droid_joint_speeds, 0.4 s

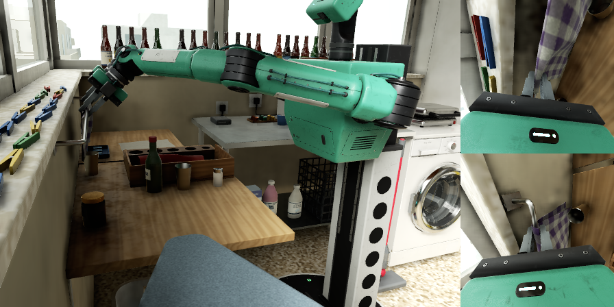R joints 109 54 -105 84 -107 54 -50, 794 -418 259, 71 -4 -71, -71 4 -71, 13. L joints 102 -19 -101 38 71 -65 -28, 805 -210 259, 70 -4 -71, -71 3 -70, 13. Torso joints 592. Camera 827 925 450, -38 -88 -28, -92 39 3

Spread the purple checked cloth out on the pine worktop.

[0.02, 0.02, 0.01, 0.03, 0.00, 0.02, 0.01, 0.89, 0.02, 0.03, 0.00, 0.07, -0.01, -0.02, 0.04, 0.90, 0.000]
